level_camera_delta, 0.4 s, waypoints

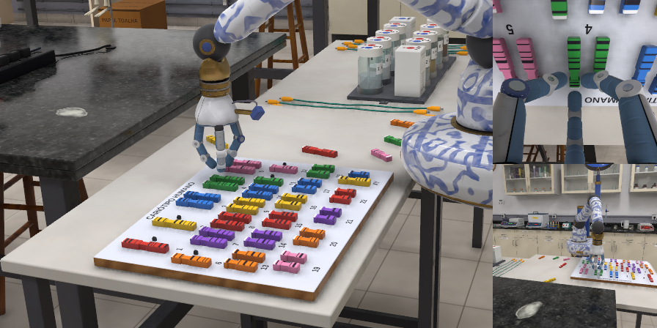R -87 593 1576, 0 100 1, -80 0 -60, 18, tips 0 -19 146, 14 8 145, -14 8 145. Base. Camera 1506, -2 35 93, 100 5 0

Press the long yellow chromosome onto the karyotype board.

R500493500500500500523t500490501i511506501m489506501 B500500500
